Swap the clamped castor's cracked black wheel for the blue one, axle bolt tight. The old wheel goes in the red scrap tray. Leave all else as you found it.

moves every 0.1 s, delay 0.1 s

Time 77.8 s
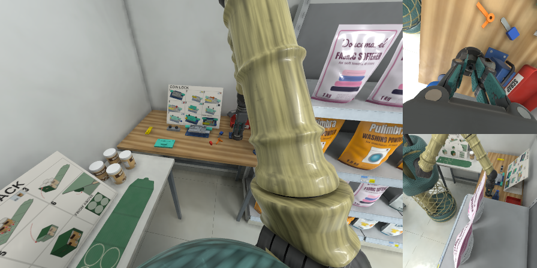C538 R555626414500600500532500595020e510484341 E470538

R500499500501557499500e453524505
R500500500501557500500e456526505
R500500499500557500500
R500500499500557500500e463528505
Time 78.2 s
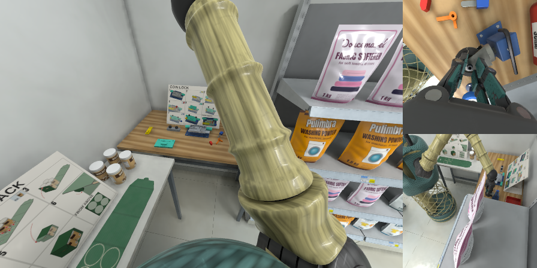C538 R555626414500600500593500538020e492495343 E470538

R500500500500557499500
R499500500500557499500e469529504
R500500500500557500500e472528504
R500500500501557500500e475528504
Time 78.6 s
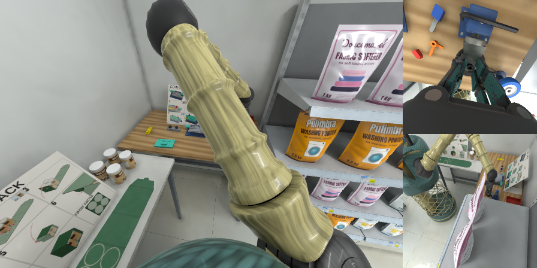C538 R555626414500600500594500465020e481504345 E470538

R500500500500556500500e477527504
R499500499500555500500
R499500500500555500500e482524503
R500500499500555500500
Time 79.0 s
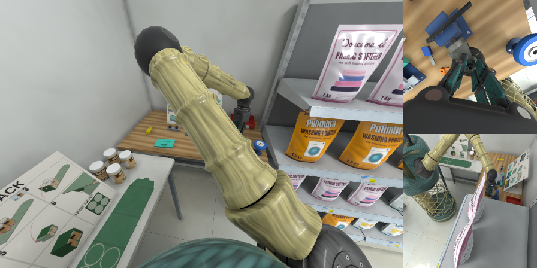C538 R555626414500600500527500404020e469518347 E470538

R501500500500554500500e485524503
R501500500501554499500
R500500499500554499500e488521502
R500500499500553500500e490520503
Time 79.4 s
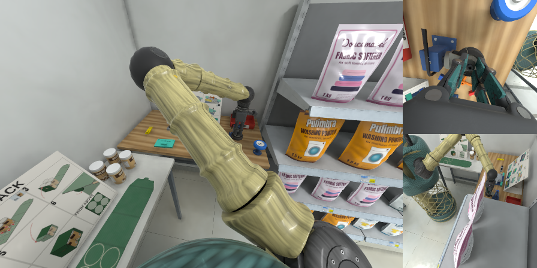C538 R555626414500600500449500414020e463527348 E470538

R500500500501552500500
R499500500501552500500e491518502
R500499500500552500500
R500501499500552500500e493518502
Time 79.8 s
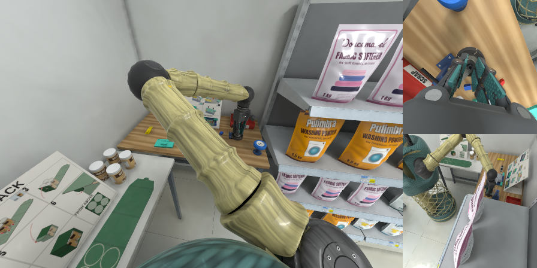C538 R555626414500600500403500475020e460535349 E469538

R500501500500551500500
R499500500500546500500e494515501
R500499500500537500480
R500500499500520500500
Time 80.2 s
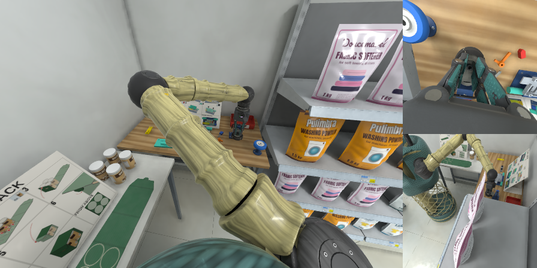C538 R555626414500600500410500544020e458541349 E470538

hold
hold
R500499500500494500500
R500499500500475500500e501495499
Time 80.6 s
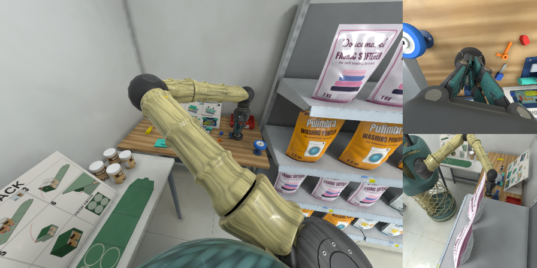C538 R555626414500600500415500553007e458541350 E470538

R500499500500456500500e502490498
R500499500500449500500
R500499500500448500500e506483498
R500499500500448500500e506485498
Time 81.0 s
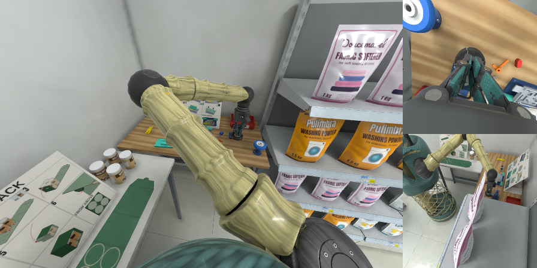C538 R555626415500600500400500494007e460535349 E470538

R500499500500448500500e508483498
R500498500500447501500e509481498
R500498500499446501500
R500498500499445500500e511479497
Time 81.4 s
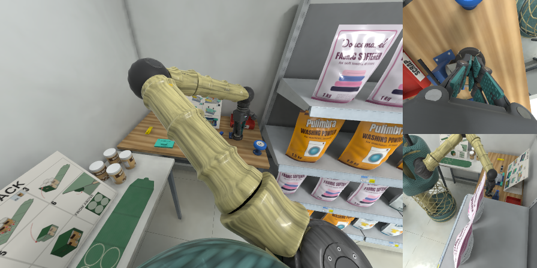C538 R555626414500600500434500425007e464527348 E470538

R500498499500445500500e511479497
R500498499500446501500
R500498499500446501500e515476497
R500498499500445500500
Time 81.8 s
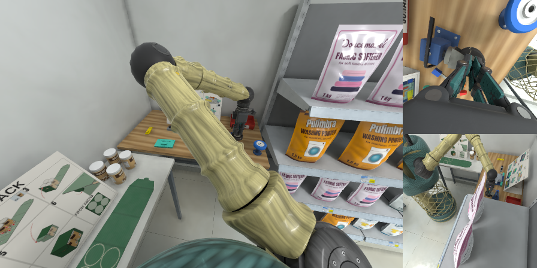C538 R555626414500600500509500400007e469518347 E470538

R500498500499445500500e517476496
R500498500499445500500e520475497
R500498499500444501500e522474496
R500498499500443501500
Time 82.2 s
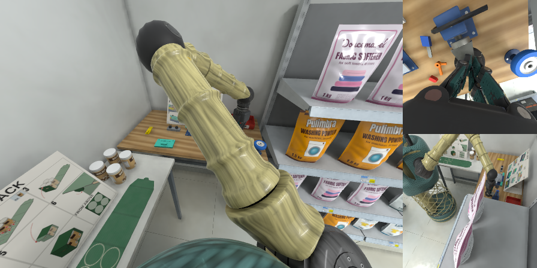C538 R555626414501600500579499439007e477508345 E470538

R500498499499443500500e529471495
R500498499499443500500e531472495
R500498499499443501500e534472495
R500498499499443501500
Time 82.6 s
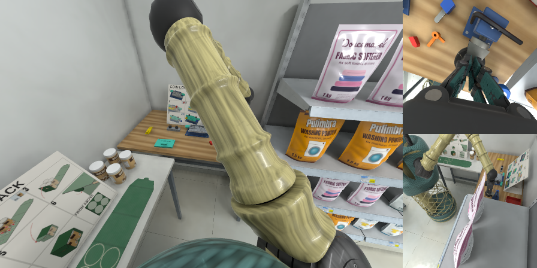C538 R555626414501600500598499519007e490495343 E470538

R500498499499443501500e541472495
R500498499500443501500e542475495
R500499499500442500500
R500499499500442500500e546479495
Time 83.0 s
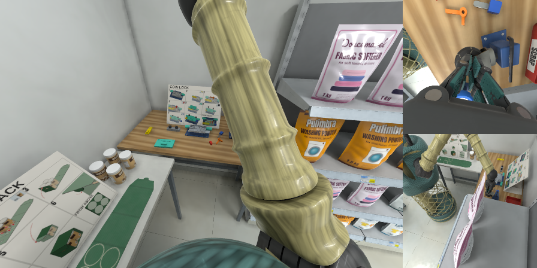C538 R555625414500600500550500587007e509484341 E470538

R500499499500443501500
R500499499499443501500e547485495
R500499499499443500500
R500499499500445500500e545491496
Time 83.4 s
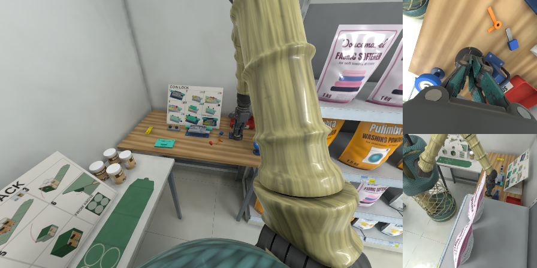C538 R555625414500600500467500594007e528478339 E469538

R500499499500452500500
R500499499500463500500e540495497
R499498500500480500500
Re517499498
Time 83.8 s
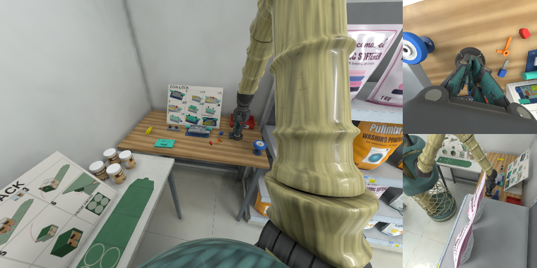C538 R555625414500600500419500559007e542476337 E469538

R499498500500499500500
hold
hold
hold
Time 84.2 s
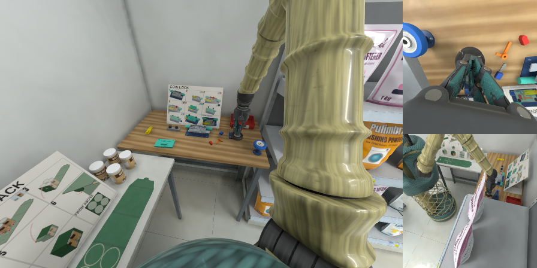C538 R555624415500600500416500554007e546475337 E470538

hold
hold
hold
hold
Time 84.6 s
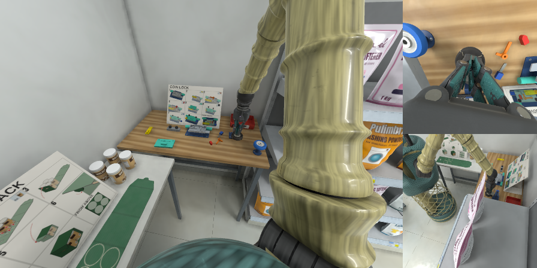C538 R555624414500600500416500554007e546475337 E470538

R500490499
R500481499
R499477499e497491487
R498479499e496492488
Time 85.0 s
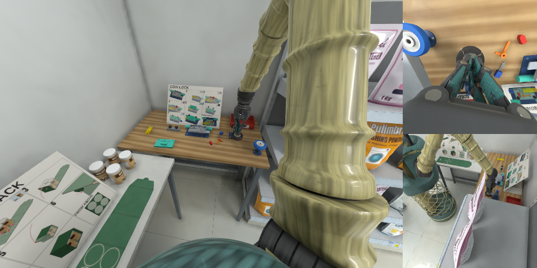C538 R555619414500600500416500554007e546473333 E470538

R494484497e495493489
R488490493e492493490
R478494485e486492488
R469498479e481492487
